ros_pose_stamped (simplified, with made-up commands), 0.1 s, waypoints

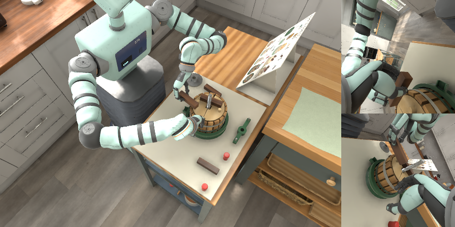R 558 -84 154, 19 4 -98, -16 99 1, 38, tips 13 14 105, 20 65 105, 5 64 105. L 424 -4 190, 37 -2 -93, 6 100 1, 20, tips 13 -23 104, 20 -55 105, 5 -55 105. Base. Camera 793 -448 1016, -37 35 -86, 75 65 -6
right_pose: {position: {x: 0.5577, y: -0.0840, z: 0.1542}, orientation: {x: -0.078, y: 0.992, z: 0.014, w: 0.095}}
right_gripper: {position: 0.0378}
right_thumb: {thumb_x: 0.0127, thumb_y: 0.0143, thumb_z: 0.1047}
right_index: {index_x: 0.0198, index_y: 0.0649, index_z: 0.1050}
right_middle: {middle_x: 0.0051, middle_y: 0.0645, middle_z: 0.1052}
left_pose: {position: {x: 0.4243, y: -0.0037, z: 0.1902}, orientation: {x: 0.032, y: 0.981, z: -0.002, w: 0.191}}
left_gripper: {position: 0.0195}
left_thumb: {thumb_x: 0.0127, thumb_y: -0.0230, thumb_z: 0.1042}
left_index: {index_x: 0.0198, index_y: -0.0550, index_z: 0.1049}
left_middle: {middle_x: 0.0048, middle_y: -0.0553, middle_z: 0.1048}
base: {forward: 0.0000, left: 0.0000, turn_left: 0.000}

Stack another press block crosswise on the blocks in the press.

right_pose: {position: {x: 0.6052, y: -0.1148, z: 0.1044}, orientation: {x: -0.083, y: 0.991, z: 0.014, w: 0.106}}
right_gripper: {position: 0.0385}
right_thumb: {thumb_x: 0.0128, thumb_y: 0.0136, thumb_z: 0.1038}
right_index: {index_x: 0.0198, index_y: 0.0650, index_z: 0.1050}
left_pose: {position: {x: 0.4914, y: -0.0015, z: 0.1878}, orientation: {x: -0.050, y: 0.980, z: 0.011, w: 0.192}}
left_gripper: {position: 0.0048}
left_thumb: {thumb_x: 0.0135, thumb_y: -0.0330, thumb_z: 0.1017}
left_index: {index_x: 0.0195, index_y: -0.0502, index_z: 0.1039}
left_middle: {middle_x: 0.0051, middle_y: -0.0508, middle_z: 0.1033}
base: {forward: -0.0002, left: -0.0002, turn_left: 0.000}
